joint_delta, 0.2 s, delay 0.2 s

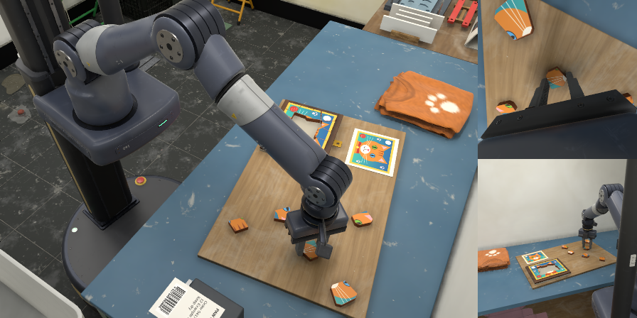R joints -5 68 49 0 63 38, 673 60 33, 1 1 -100, -55 -84 -1, 37. Torso joints 536. Base. Camera 844 -360 798, -44 49 -75, 75 67 0

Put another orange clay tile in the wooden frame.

R480451545500505487496 B500500500
